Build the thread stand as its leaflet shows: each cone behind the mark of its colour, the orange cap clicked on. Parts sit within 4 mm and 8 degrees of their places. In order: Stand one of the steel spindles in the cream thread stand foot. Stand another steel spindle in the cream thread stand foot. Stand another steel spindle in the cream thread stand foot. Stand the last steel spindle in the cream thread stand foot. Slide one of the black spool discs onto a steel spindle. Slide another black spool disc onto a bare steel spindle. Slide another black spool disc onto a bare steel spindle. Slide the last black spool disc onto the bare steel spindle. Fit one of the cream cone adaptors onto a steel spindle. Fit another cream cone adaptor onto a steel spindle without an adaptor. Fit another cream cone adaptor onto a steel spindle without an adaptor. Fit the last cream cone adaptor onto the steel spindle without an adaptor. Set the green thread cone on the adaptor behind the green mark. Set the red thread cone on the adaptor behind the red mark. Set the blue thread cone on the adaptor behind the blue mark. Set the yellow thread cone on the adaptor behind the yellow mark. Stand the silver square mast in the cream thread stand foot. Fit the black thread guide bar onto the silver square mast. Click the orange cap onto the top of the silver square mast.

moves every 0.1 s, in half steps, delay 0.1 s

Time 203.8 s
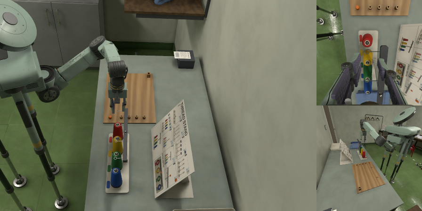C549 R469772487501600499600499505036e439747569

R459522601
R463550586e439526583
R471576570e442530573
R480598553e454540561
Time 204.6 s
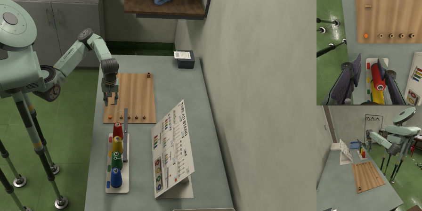C549 R458802515500600500600500505036e419761596

R488602534
R489590527
R490576523
R494552517
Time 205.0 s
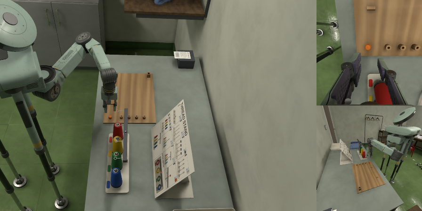C549 R456822521500600500600500505036e414772602

R495534511
R496516504
hold
hold
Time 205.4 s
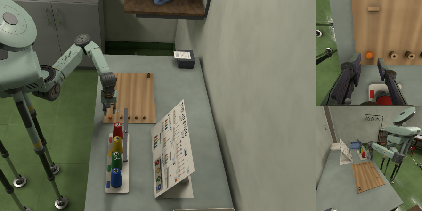C549 R455829523500600500600500505036e412775603

hold
R502518502500500500495
R502536502
R500546500
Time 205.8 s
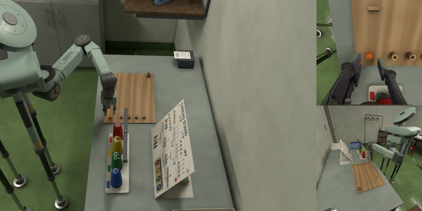C549 R455832524500600500600500505032e412776603

R500544498
R500534500
R500522500
hold
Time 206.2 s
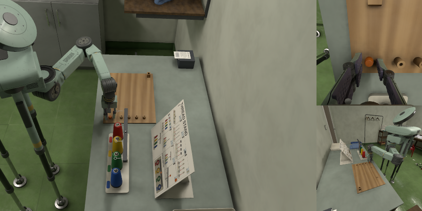C549 R455839524500600500600500505031e412780604

hold
hold
R500500500500500500480
hold
hold
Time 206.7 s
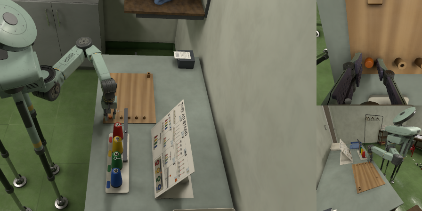C549 R455840524500600500600500505028e412780604

hold
hold
hold
R500500500500500500492
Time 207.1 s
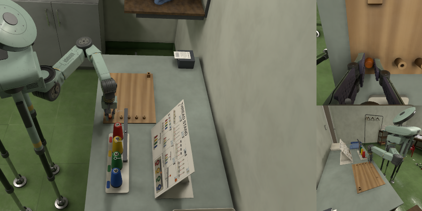C549 R455840524500600500600500505018e412780604

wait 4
R500480500
R500456500
R502428496
R503406490
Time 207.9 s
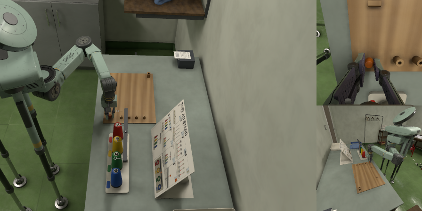C549 R455834523500600500600500505018e412775603

R508394483
R510390477
R511390473
R513390470
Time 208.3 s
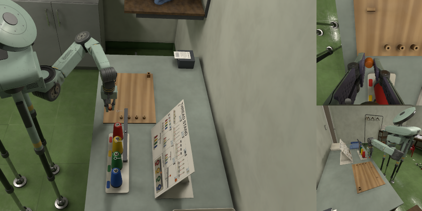C549 R456812520500600500600500505018e416763598

R513388470
R513392470
R514390466
R518396458
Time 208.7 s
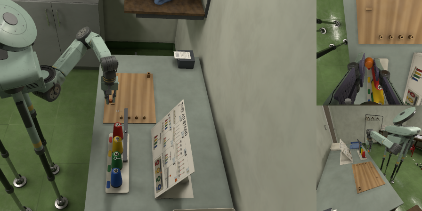C549 R459788514500600500600500505018e420751590

R526412439
R533436418
R540464403e561464413
R543484395e578496407
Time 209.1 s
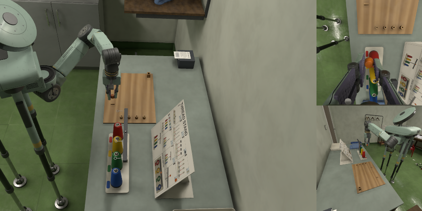C549 R465771497499600500600501505018e430740574

R545498393e574506405
R544502391e562500401
R544502391
R543502395
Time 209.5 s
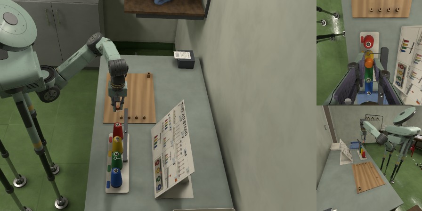C549 R473771478499600500600501505018e443740553

R540502407
R534502420
R524502443
R516502464
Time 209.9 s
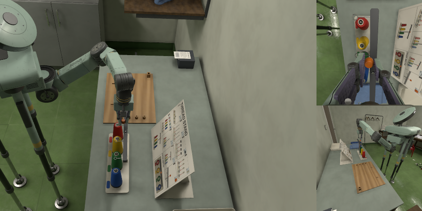C549 R480771459499600500600501505018e448740537

R510502483
R504502496
hold
hold
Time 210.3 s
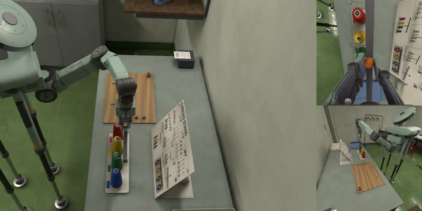C549 R482771456500600500600500505018e449740535

R501502488
R502504478
R502508478
R501510488
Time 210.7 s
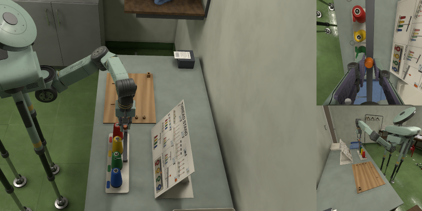C549 R482772453500600500600500505018e449741532

R500512496
R500512500
R502512500
R502510500
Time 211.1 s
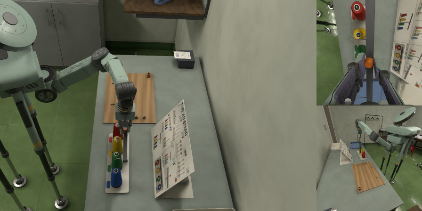C549 R482774452500600500600500505018e450741532

R500508500
hold
hold
hold
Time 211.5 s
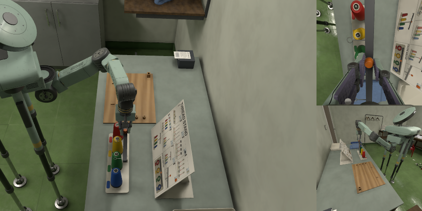C549 R482775452500600500600500505018e450742532

R500502500
R500506500
R500508500
R500508500
R500510500
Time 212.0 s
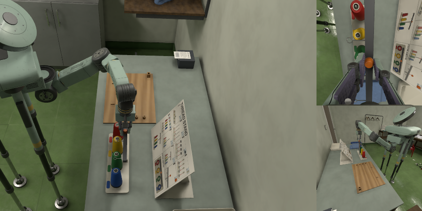C549 R482776452500600500600500505018e450742533

R502512500
R502512500
hold
hold
R502504500
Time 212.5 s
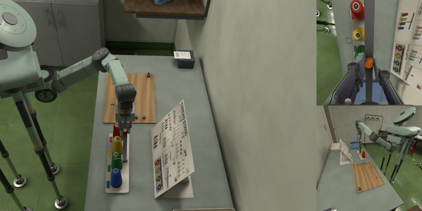C549 R482776452500600500600500505018e450742533

R502500500
R500494500
R498490500
hold
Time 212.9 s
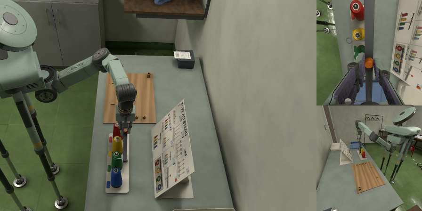C549 R482776452500600500600500505018e450742532

hold
hold
R500504500
R500508500
hold
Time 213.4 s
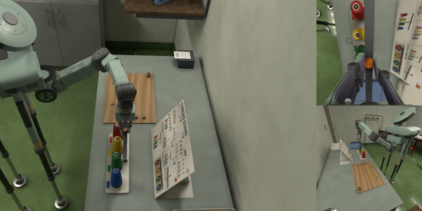C549 R482776452500600500600500505018e450742533

hold
hold
R500500500500500500513
hold
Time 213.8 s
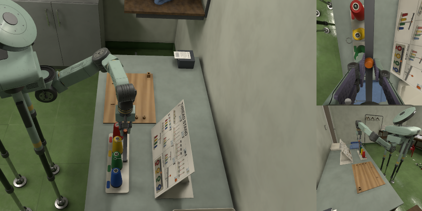C549 R482776452500600500600500505018e450742533

hold
hold
hold
hold
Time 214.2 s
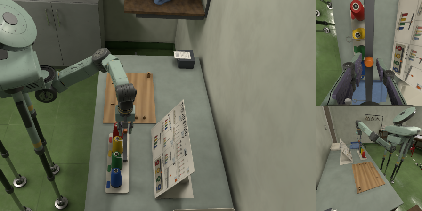C549 R482776452500600500600500505031e450742533

hold
hold
R500496500
R498482500
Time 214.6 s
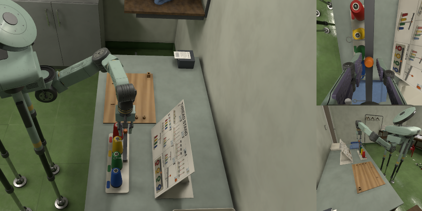C549 R482776452500600500600500505031e450742533

R494468499
R480466498e497494494
R458472499e504504500
R429484496e499502512
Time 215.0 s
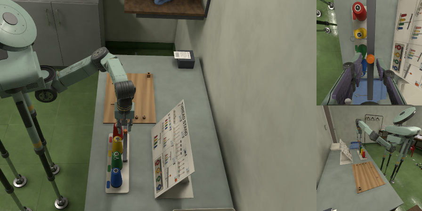C549 R479770452500600500600500505031e450741532

R409496496
R397500493
R395500493e505508506
R409500494e510514497
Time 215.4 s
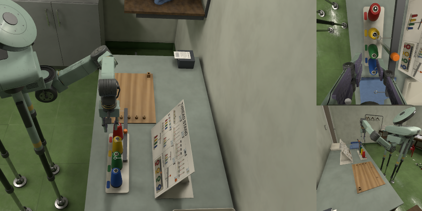C549 R458769451501600500600499505031e448740535

R423502496
R445500498
R464498498
R484500498
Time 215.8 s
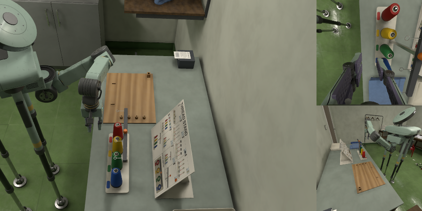C549 R446769450501600500600499505031e448740535

hold
hold
hold
hold
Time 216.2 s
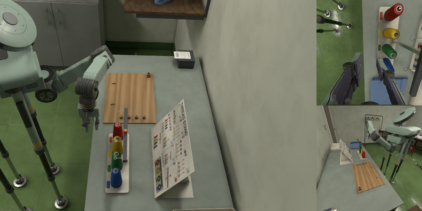C549 R445769450500600500600500505031e448740535

hold
hold
hold
hold
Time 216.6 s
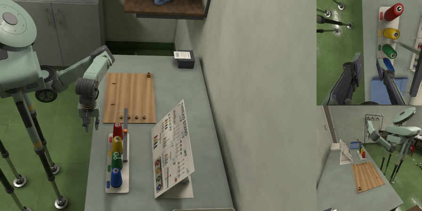C549 R445769450500600500600500505031e448740535

hold
hold
hold
hold
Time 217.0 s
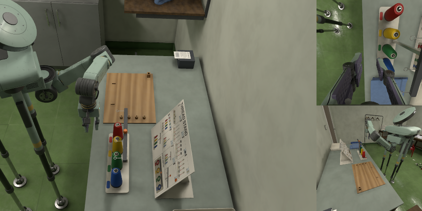C549 R445769450500600500600500505031e448740535

done
